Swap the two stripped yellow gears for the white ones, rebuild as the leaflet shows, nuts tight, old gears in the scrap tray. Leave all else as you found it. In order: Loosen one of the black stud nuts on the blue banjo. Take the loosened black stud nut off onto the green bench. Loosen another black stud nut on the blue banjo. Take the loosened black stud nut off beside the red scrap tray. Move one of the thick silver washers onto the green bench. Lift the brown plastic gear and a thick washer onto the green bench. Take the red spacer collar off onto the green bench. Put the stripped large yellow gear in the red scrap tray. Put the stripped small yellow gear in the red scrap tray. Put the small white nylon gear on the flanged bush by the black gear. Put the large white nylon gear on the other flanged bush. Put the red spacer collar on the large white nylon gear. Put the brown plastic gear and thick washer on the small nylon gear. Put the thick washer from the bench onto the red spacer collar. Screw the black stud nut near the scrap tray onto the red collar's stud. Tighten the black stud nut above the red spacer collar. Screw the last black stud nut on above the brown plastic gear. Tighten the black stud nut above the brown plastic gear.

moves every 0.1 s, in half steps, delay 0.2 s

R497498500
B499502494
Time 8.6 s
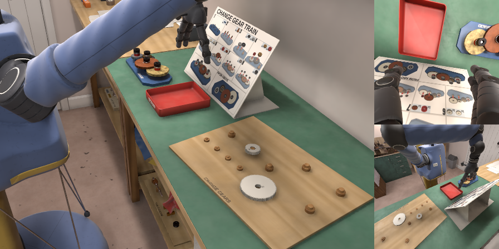C533 R508634593500600500450500586152t500408677i515590678m485590678e504544485

B498506480
B497512463
B496516449
B495518442
B495518443
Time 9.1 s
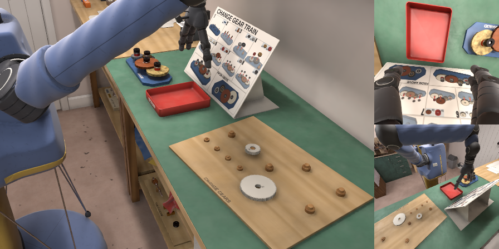C533 R510634579500600500459500591152t500408677i515590678m485590678e495544472

B495515451
R500498503 B497511466
B499505484
hold
hold
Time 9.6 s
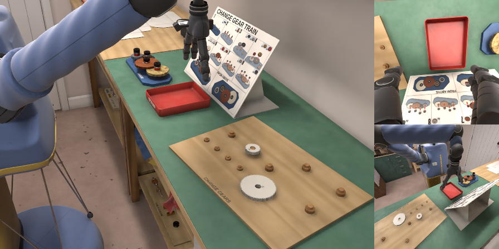C533 R510634559500600500473500596152t500408677i515590678m485590678e480544455

hold
hold
hold
hold
hold
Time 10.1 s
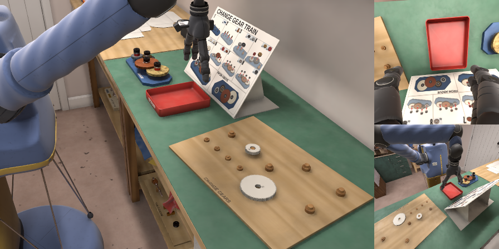C533 R510634558500600500473500596152t500408677i515590678m485590678e480544455

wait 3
Re503498498
Re506494498
hold
Re508498497
Re509496496
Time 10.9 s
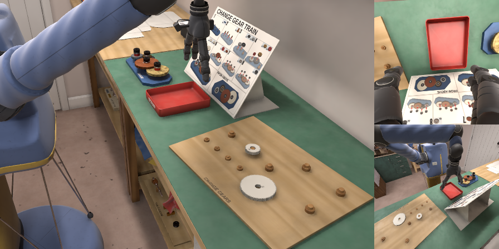C533 R510634559500600500473500596152t500408677i515590678m485590678e480543455

R497498502e509492496
Re510494497
Re510494497
Re512492496
Re512490496
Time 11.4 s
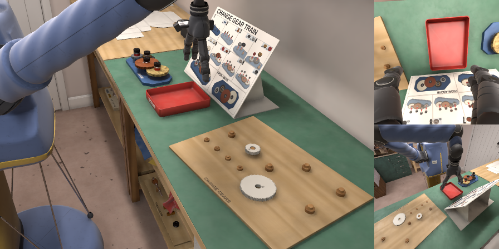C533 R510634559500600500473500596152t500408677i515590678m485590678e482540455

R496498501e512490496
Re512490496
Re513488498
Re513486498
Re515486497
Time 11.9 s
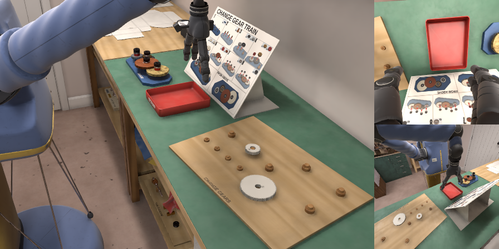C533 R510634558500600499473500596152t500408677i515590678m485590678e485536454

Re515486497
Re513486498
Re513486498
Re515486497
Re515486497
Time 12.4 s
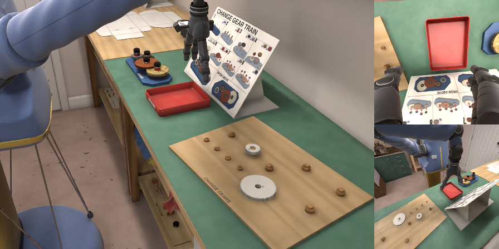C533 R510634558500600499473501596152t500408677i515590678m485590678e489530455

Re513486498
Re513486498
Re513486498
Re513486498
Re513486498
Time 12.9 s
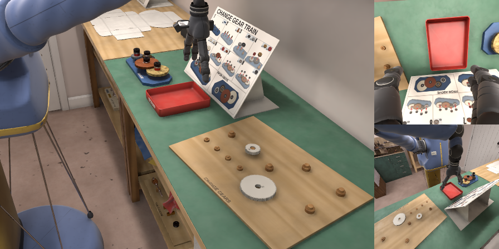C533 R510634558500600499473501596152t500408677i515590678m485590678e492525455

Re513486501
Re512486499
Re512488499
Re512488499
R497496502e512486499
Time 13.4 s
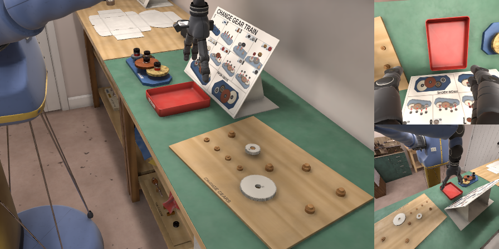C533 R510634558500600499473501596152t500408677i515590678m485590678e495520456

Re510486500
Re510488500
Re510490500
Re510488500
Re510488500
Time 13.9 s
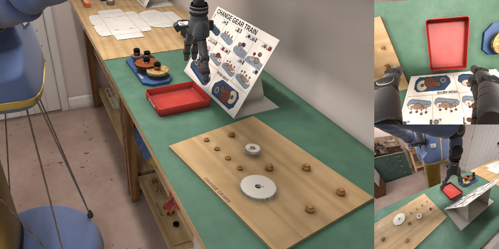C533 R510634558500600499473501596152t500408677i515590678m485590678e498515457

Re510488500
Re510488500
Re510488500
R497496502e510488500
Re508488501
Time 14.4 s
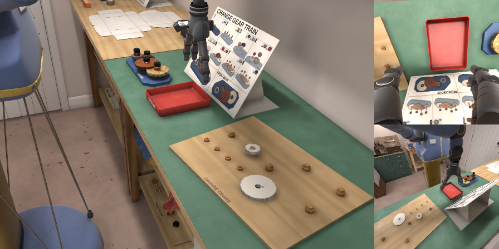C533 R510634558500600499473501596152t500408677i515590678m485590678e500511459

Re507490500
Re507490500
Re507490500
R497496502e507490500
Re507490500
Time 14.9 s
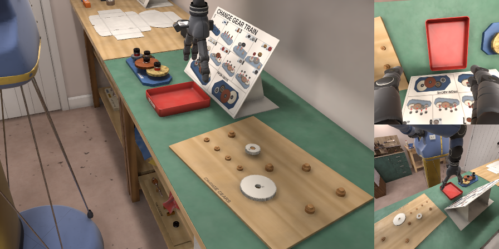C533 R510634558500600499473501596152t500408677i515590678m485590678e503507460

Re507490500
R496496501e507492500
Re504494499
Re503496498
Re503498498
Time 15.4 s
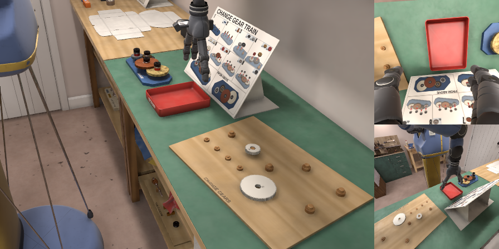C533 R510634559500600499473501596152t500408677i515590678m485590678e504503462

Re503496498
hold
Re502498499
hold
hold
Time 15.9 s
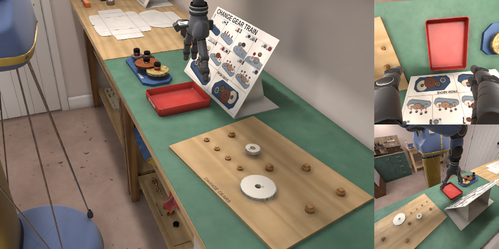C533 R510634558500600499473501596152t500408677i515590678m485590678e505502462

hold
hold
hold
R482500520500508500500t500502500i500498500m500498500
R466504542501516502500t500511500i500489500m500489500
R451510562501522502500t500512500i500488500m500488500e511516553
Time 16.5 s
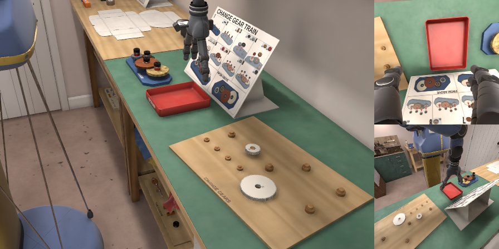C533 R509634560500600500475500597152t500409677i515590678m485590678e505502464

R437514577500528500500t500510499i500490499m500490499
R428516592500534500500t500508499i500490499m500490499
R421516599500538500500t500506500i500489500m500489500e510532599
R419518600500538500500t500506500i500488500m500488500e506534604
R419518600500538500500t500507500i500488500m500488500e502540605
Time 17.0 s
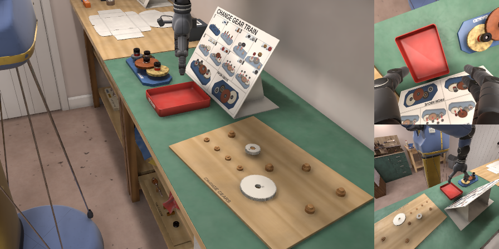C533 R493639582500600500504500600123t500425677i515570678m485570678e509508487

R419518600500538500500t500507500i500488500m500488500e496538607
R421516599502536499500t500508500i500488500m500488500e491536603
R428514592502534499500t500508500i500488500m500488500e488534593
R435510584501530502500t500509500i500488500m500488500e485534585
R443506571501526502500t500509500i500488500m500488500e484526571
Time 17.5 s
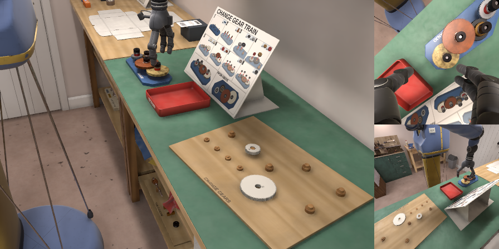C533 R472644610500600500539500592093t500437677i515552678m485552678e507518517

R452502560500522500500t500510500i500488500m500488500e485520561
R460500546500516500500t500509500i500488500m500488500e485514551
R468498538502510499500t500511500i500490500m500490500
R477498526502504499500t500512500i500495500m500495500
R487498517t500512500i500497500m500497500
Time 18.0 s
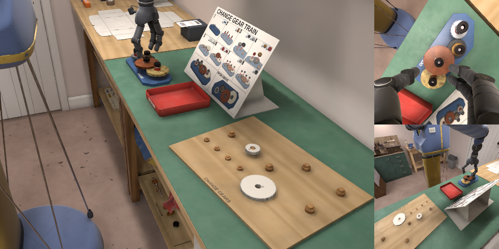C533 R461645626500600500556500583060t500451677i515534678m485534678e503522535

R493498507t500512500i500498500m500498500
R497498502t500504499i500495499m500495499
Rt500514496i500487497m500487497
Rt500504500i500498500m500498500
Rt500513497i500494498m500494498
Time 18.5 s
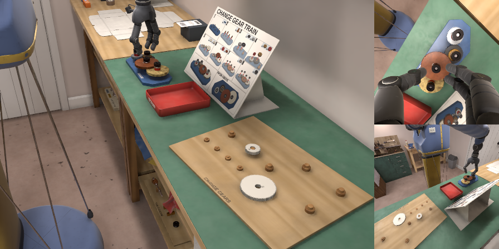C533 R459645628500600500556500583037t500467675i515526677m485526677e502523537

Rt500496502i500507502m500507502
R497496502
R496496501
hold
Ri500501500m500501500
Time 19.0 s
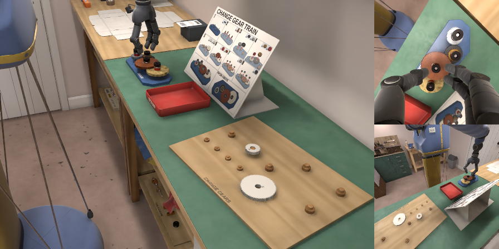C533 R459645628500600500556500583039t500469677i515530678m485530678e502522537

R497498502
hold
R498504501t500503499i500497499m500497499
R500516497t500512497i500490498m500490498
R503526493t500504499i500497499m500497499
R501528494t500512497i500490498m500490498
R500526497t500496502i500503501m500503501
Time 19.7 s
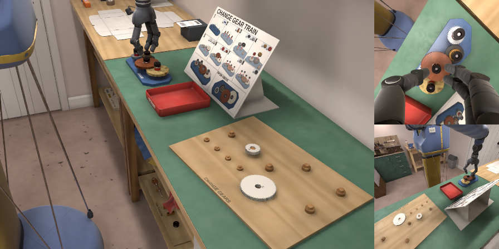C533 R460648627500600500556500583027t500475675i515524677m485524677e502525536

R500522500
R497518502
R496514501
R496508501
hold
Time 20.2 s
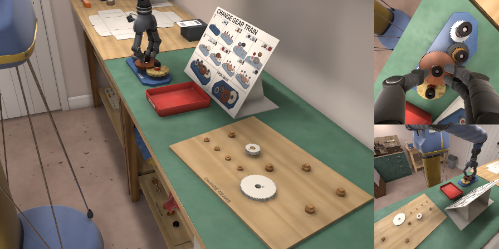C533 R460655626500600500556500583032t500472677i515527678m485527678e502530536

hold
hold
R498498501t500509500i500492500m500492500
Rt500512500i500488500m500488500
Rt500511500i500488500m500488500
Rt500505498i500498499m500498499
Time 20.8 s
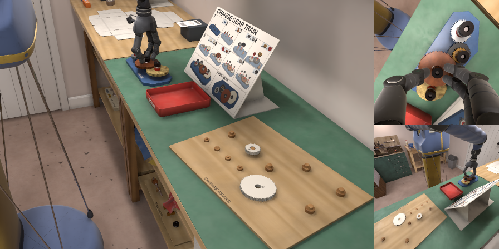C533 R460655626500600500556500583021t500478677i515521678m485521678e502530536

Rt500513494i500493496m500493496
Rt500521489i500487493m500487493
R500498503500478500500t500521490i500485494m500486494e500484503
R500496503500438500500t500523490i500483494m500484494
R500496503502410499500i500484494
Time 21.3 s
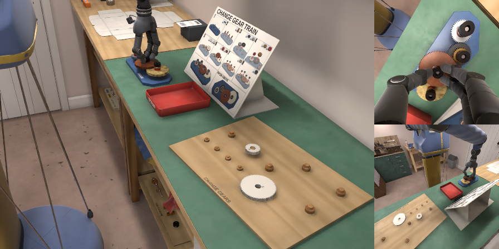C533 R460656626500600500550500587016t500480676i515518677m485518677e502529537

R500496503502402499500e492462513
R500496503502402499500
R498494504502402499500
R498496504500402500500e490462517
R498496504500402500500
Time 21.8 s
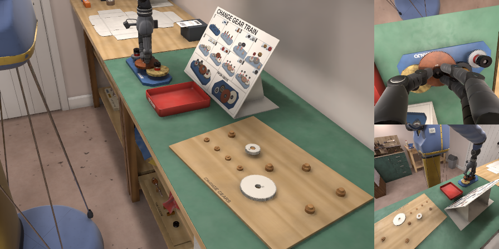C533 R460655626500600500464500593015t500480676i515518677m485518677e500519540

R498496504502402499500e485458521
R495496504502402499500
R495496504502402499500e482460523
R495496504502402499500
R495496504502402499500e481460521
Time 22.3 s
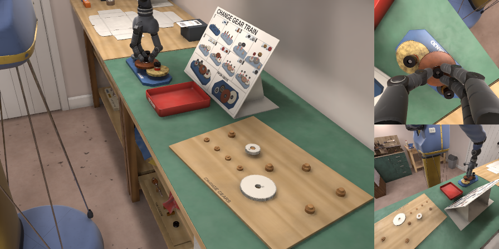C533 R461655627500600500403500526015t500480676i515518677m485518677e496507546

R494496502500402500500
R494496502500402500500e478458524
R494498502500402500500
R493498500502400499500
R493496500503400500500e472460525
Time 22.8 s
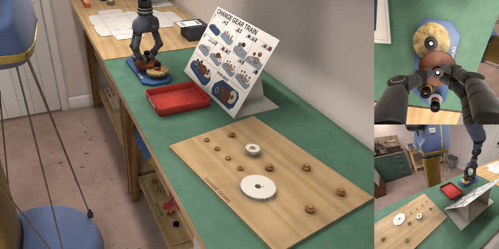C533 R461655627500600500422500437015t500480676i515518677m485518677e490495553

R493498500501398502500
R493498500500396500500
R493496497502398499500e467464529
R493498497502398499500
R493498497500400500500e462466533
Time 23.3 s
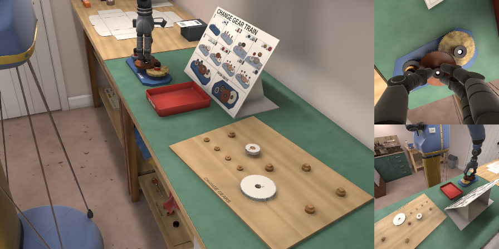C533 R460655628500600500509500400015t500480676i515518677m485518677e481484562

R493498497500400500500
R495498496501398502500e459470532
R495498496501398502500
R495498496502396499500
R495498496502422499500
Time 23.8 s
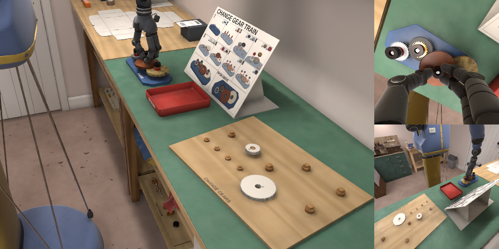C533 R460655628500600500588500452015t500481676i515519677m485518677e469474571

R498498497501464502500
hold
hold
R497498500t500516493i500487496m500488496
R497498500500506500500t500506498i500496499m500496499e522516486
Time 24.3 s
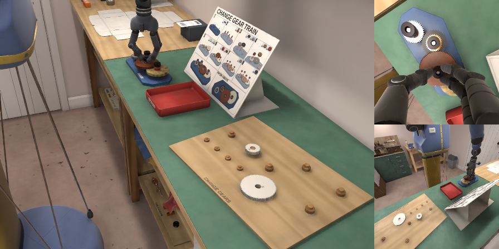C533 R460655627500600500599500486015t500481676i515519677m485518677e465472574

R497498500499534498500t500499500i500501500m500501500e548532468
R498498501498566501500t500498500i500502500m500502500
R500500500498584501500t500497500i500503500m500502500
R500498500500594500500t500496500i500503500m500503500e539536472
R498496501500600500500t500494500i500506500m500505500
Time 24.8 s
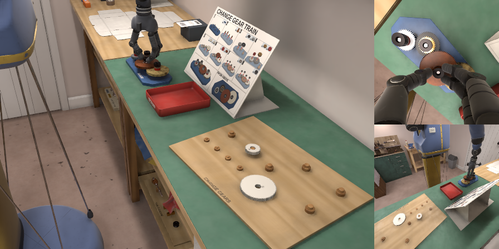C533 R460655627500600500584500446021t500478677i515522678m485521678e474479567

R497498502498602501500i500504500
R501498502497602500500i500502500e538544470
R501498502499600498500
R498498501499602498500e533540471
R497498500498602501500
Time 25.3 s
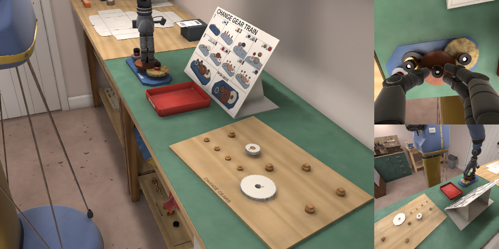C533 R460655628500600500502500400032t500472677i515526678m485526678e485489557

R498498501498600501500e528544475
R500500500497598500500
R498498501499596498500
R500498500499596498500e524544475
R499498498498598501500
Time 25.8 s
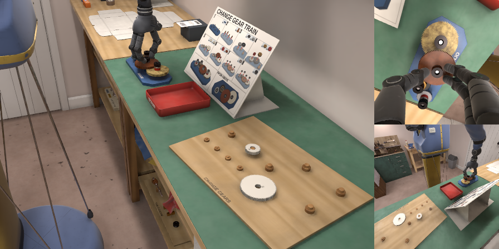C533 R460655627500600500419500441032t500472677i515526678m485526678e493501550

R497498500498596501500e519544479
R497500500499596498500
R497498500499596498500e512540486
R497498500498598501500
R498498501498598501500e515544479
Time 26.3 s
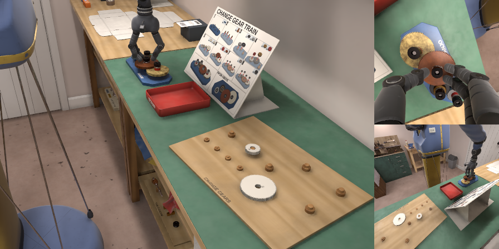C533 R460655627500600500405500531032t500472677i515526678m485526678e498512543

R497500500498596501500
R496498501500596500500e508538487
R496498501500590500500
R494498499498586501500e502520496
R496498501497588500500e503512498
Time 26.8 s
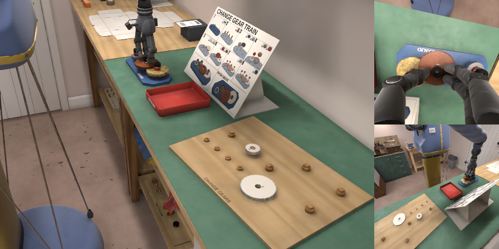C533 R460655627500600501467499594032t500472677i515526678m485526678e501523538

R497498502497592500500
R497500502498596501500e506536488
R496500501500596500500
R497498502500584500500
R496500501500546500500
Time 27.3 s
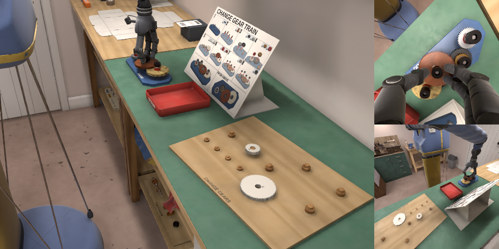C533 R460655627500600500553500585032t500472677i515526678m485526678e502530536

hold
R497498502
R497498502500500500500
hold
hold
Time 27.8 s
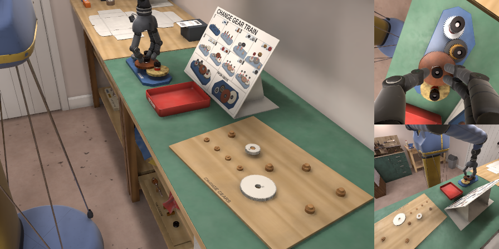C533 R460655627500600500570500572032t500472677i515526678m485526678e503533535

Rt500506500i500495500m500495500
R498498501499492498500t500512500i500488500m500489500
R498498501499458498500t500511500m500489500e497480510
R498498501500422500500t500502499i500499500m500499500
R500498500500406500500t500505496i500499498m500498498e494466512
R501498502502404499500t500510495i500496497m500495497
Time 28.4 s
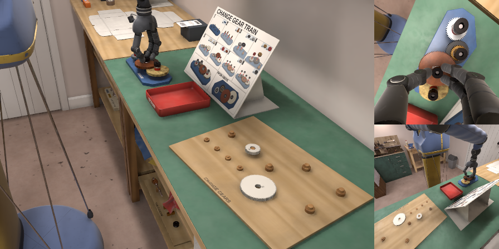C533 R460655626500600500552500585018t500479678i515518679m485519679e502529537

R500498503502404499500i500495497m500494497e494462512
R500496503502404499500t500512496i500494498m500493498
R500496503500406500500
R500498503500406500500e491464514
R500496503502404499500
